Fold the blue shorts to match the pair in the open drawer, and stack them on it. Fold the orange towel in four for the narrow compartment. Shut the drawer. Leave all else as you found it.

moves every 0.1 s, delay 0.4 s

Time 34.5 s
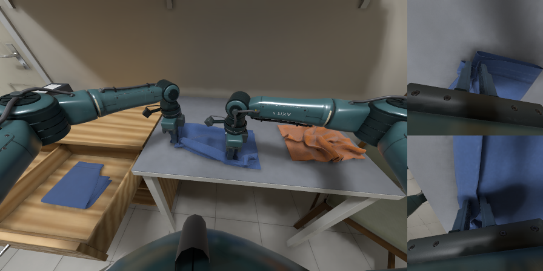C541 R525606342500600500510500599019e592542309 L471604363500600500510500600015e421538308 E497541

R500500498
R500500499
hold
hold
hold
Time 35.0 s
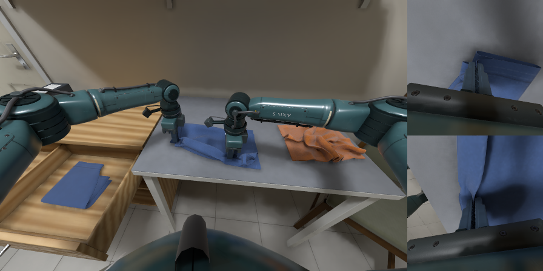C541 R524606341500600500510500599004e592542309 L471604363500600500510500600003e421538308 E497541

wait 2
R500497500 L499498500
R500493501501500500500 L499495501501500500500
R500487504502500500500 L500492503502500500500
R501482506503500500500 L500489505503500499500e498491499
R501477509504500500500 L499486507504500499500
R501474511505500500500 L499483508505500500500
R501473513505500499500 L499483509505500500500
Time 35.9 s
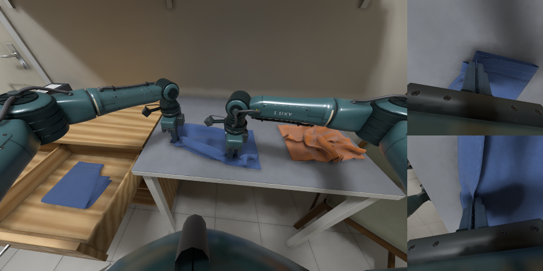C541 R524604341500600501510499599002e592541309 L471602363500600501510499600003e420538308 E497541

R501473514505500499500 L499483511505500499500
R500473515506500499500 L499484512506500499500
R501473516506500499500 L500485512506500500500
R502473518506500499500 L500485513506500500500
R502473521507500500500 L500485515507500499500
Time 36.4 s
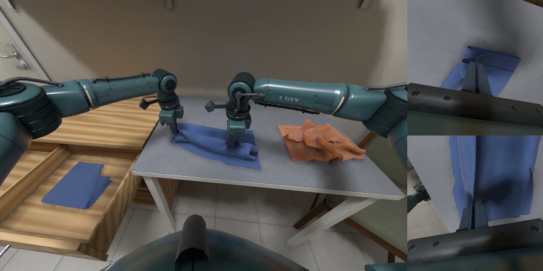C541 R525592347501600509510491599002e592535309 L470594367501600509510491599003e419534307 E497541

R502473522507500500500 L500485516507500499500
R502473524507500499500 L499486517507500499500
R502475526508500499500 L500487518508500499500
R502477526508500499500 L500488518508500499500
R503480527508500499500 L500489518508500500500e505494501
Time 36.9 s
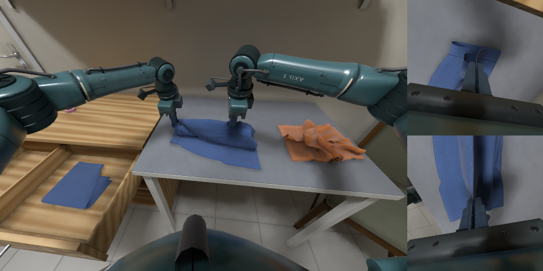C541 R526577357502598521510479597002e590529309 L470586375502598521509479597003e419530307 E497541

R503483527508500499500 L500490519508500500500e505496501
R503485528508500499500 L501492519508500499500e504498501
R503486529508500499500 L501494519508500499500
R503489529508500499500 L501494519508501499500
R503491528508500500500 L501494518508501499500
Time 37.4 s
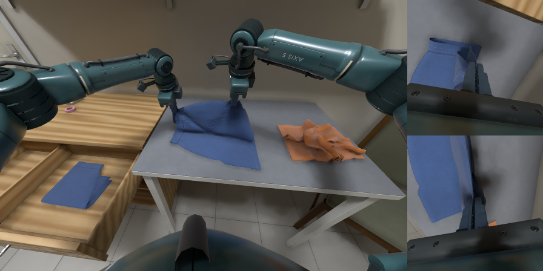C541 R527565370503595532509468594002e587523310 L470580383503595533509467594003e421528307 E497541

R503493525508500500500 L500496517508500499500
R502495521507500499500 L500497514506499500500
R501497516505500499500 L500498510504500500500
R501498510 L501499506503500500500
R501499505 L500499503
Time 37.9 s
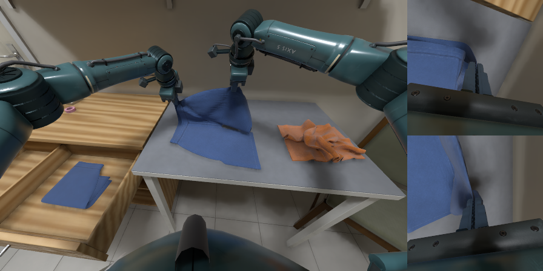C541 R528558386505588547509453588002e582522311 L471576394505588547509453588003e423528308 E497541

R500499501501500500500
hold
L500500500
hold
hold
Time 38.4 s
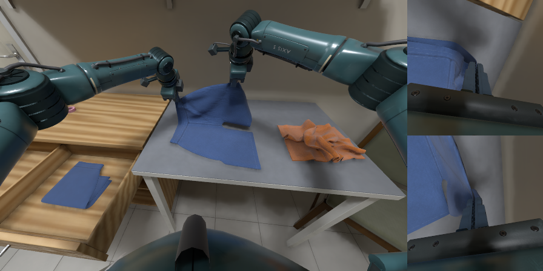C541 R529557393505585552508448585002e579522312 L471575398505585552509448585003e425529308 E497541

hold
hold
hold
hold
hold
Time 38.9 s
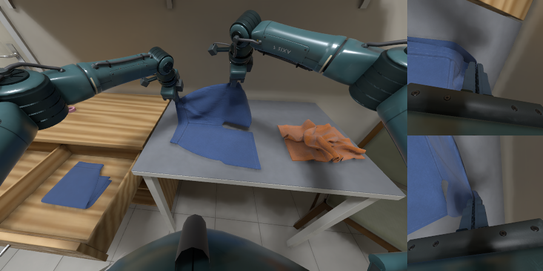C541 R529557393505585552508448585002e579522312 L471575398505585552509448585003e425529308 E497541

hold
hold
hold
hold
hold
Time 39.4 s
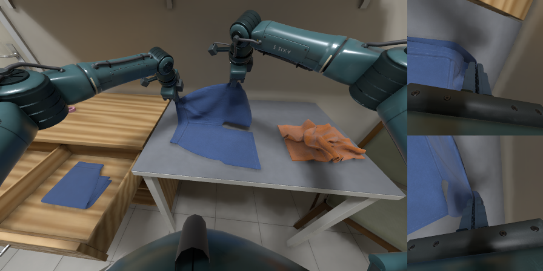C541 R529557392505585552508448585002e579522312 L471575398505585552509448585003e425529308 E497541

hold
hold
hold
hold
hold
hold
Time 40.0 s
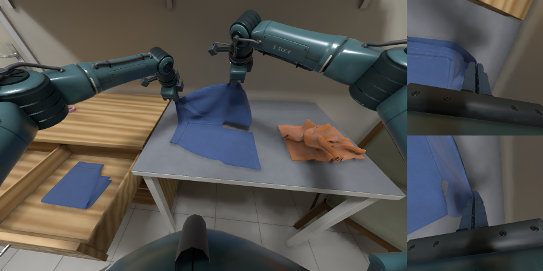C541 R529557392505585552508448585002e579522312 L471575398505585552509448585003e425529308 E497541

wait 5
R500500498 L500500498
R500501494 L500500497501500500500
R499502489501500500500 L499501494
R499503485502500500500 L499502491502500499500
R498504480503500500500 L498503488503500499500
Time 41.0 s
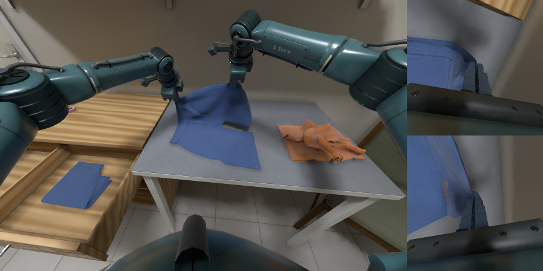C541 R529557392505585552508448585002e579522312 L471575398505585552509448585003e425529308 E497541

R497506477503500500500 L499504486e485495494
R497508474503500500500 L499505484503500500500
R498510473503500499500 L499506483504500500500
R497512472503500499500 L498507483503500499500
R497514472503500500500e512500494 L498508484503500499500
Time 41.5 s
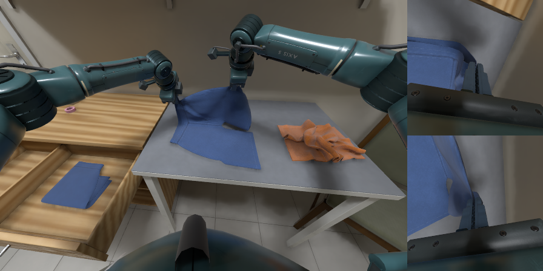C541 R528558386505584555508445583002e584522310 L470576395506584555508445583003e419528306 E497541

R498515473504500500500 L498509484504500500500
R498516473504500499500 L499509484504500500500
R497517475503500499500 L499510485503501499500
R497518476503500500500 L499511486503501499500
R497518477504500500500 L498511487504500500500
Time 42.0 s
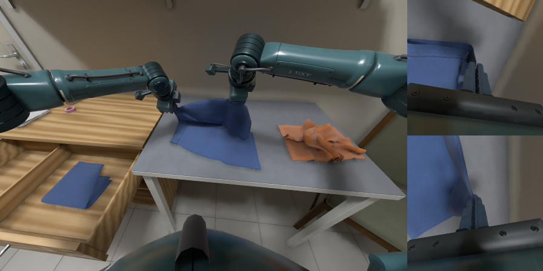C541 R527564371506580560508440580002e592523307 L470579386506580560508440580003e411527303 E497541

R498519478504500499500 L499511487504500500500
R498521479504500499500 L499512487504500499500
R498521480503500500500 L499513488503500499500
R498521481503500500500 L499513489503500500500e496504498
R498522482 L499513489
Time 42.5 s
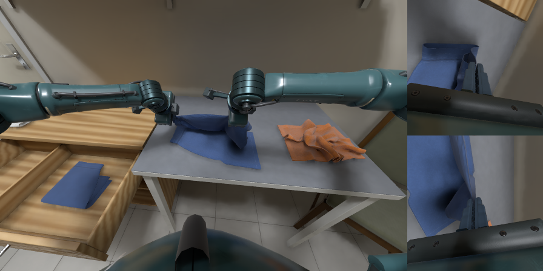C541 R525573357506575566508434575002e596526306 L469585378507575565508434575003e404530300 E497541

R498524483 L499513490501500500500
R498525485 L498515491
R499525486 L499515492
R499525487 L500514493
R499524490 L500513494
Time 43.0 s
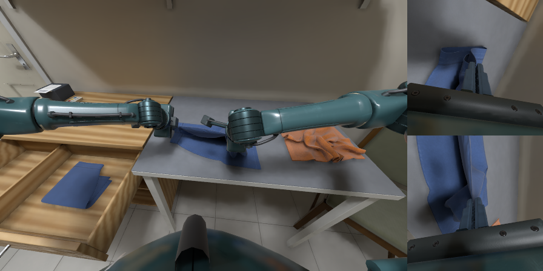C541 R524585346507571570507430571002e595532307 L468592372507571570507430571003e400533298 E497541

R499522493 L499513495
R499518495e495509502 L499511497
R500515496e494505502 L500509498
R500510497e497504501 L500506499e500502501
R500506498500500500500 L500504499
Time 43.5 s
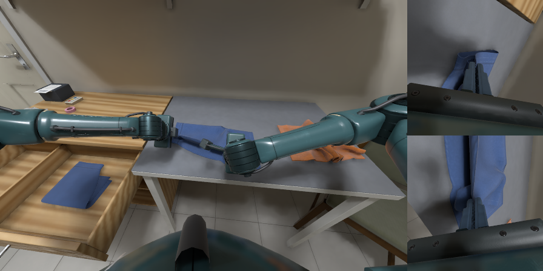C541 R524598339507571570507430571002e593540309 L468599367507571570507430571003e399538298 E497541

R500503499
hold
hold
hold
hold
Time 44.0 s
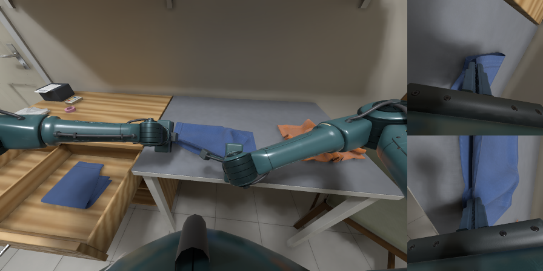C541 R523605337507571570507430571002e591543309 L468603366507571570507430571003e399539297 E497541

hold
L500500501
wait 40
R500498501499500500500
R500494501498499501500
R499490502496499502500
R498486504495498503500
R496484506494498503500
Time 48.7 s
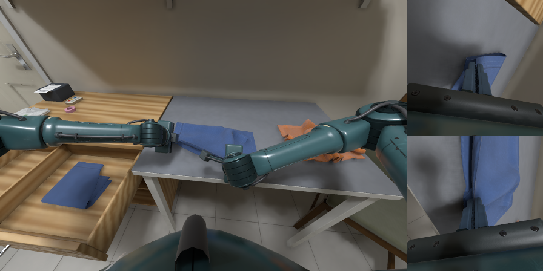C541 R523605337507571570507430571002e591544309 L468604366507571570507430571003e399540298 E497541

R495485507494498503500
R495486508494497504500
R494488508493497505500
R493490510493497505500
R492492511493497505500
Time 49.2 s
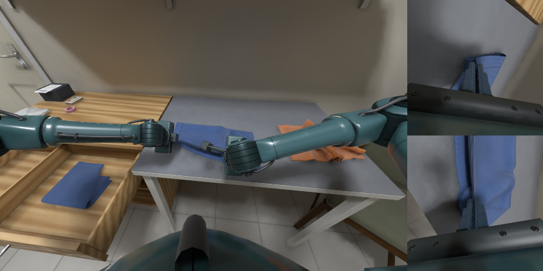C541 R522600339502577564508436576002e594539308 L468604367507571570507430571003e399540298 E497541

R490492512493497506500
R488492513493497506500
R486493515493497506500
R485495516493497507500
R485497516492497507500
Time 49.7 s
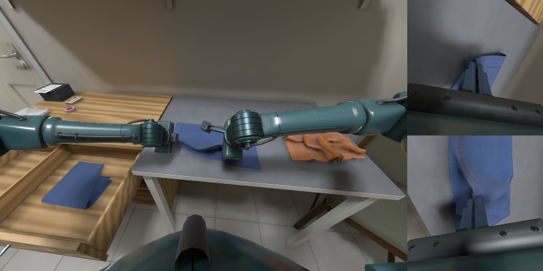C541 R519594344493584554509447584002e597536306 L468604366507571570507430571003e399540298 E497541

R485497516493497507500
R488498513495498505500
R492499508497499503500
R496499504499499502500
hold
